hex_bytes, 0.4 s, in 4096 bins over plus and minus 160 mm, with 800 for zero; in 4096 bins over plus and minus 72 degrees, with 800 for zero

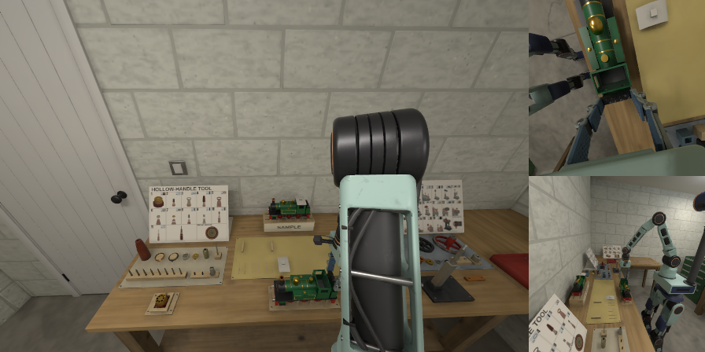R 255 630 391, 0 100 0, -4 0 100, 60. Base. Camera 761, 0 48 88, 100 0 0

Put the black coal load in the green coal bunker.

7FC80181E800800800A4E800800800
